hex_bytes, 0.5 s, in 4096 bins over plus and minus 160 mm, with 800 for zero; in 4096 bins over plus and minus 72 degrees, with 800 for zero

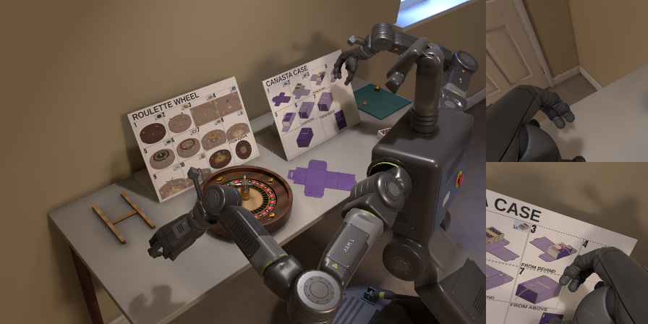R 368 806 1580, -19 98 -10, -40 2 92, 41, tips 15 19 124, 23 75 125, 6 74 125, -10 40 67, -21 39 60. L -180 897 840, -21 92 34, 85 0 53, 44, tips 15 -17 124, 24 -76 125, 6 -76 125, -10 -40 66, -21 -38 59. Base. Camera 1824, 0 60 80, 100 -1 0

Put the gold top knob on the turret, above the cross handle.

2F9ABB6EE7D87AD89F9398008008008008008008008008008008008008008008008008057FC8008008008B2800800800800800800800800800800800800800800800800800800
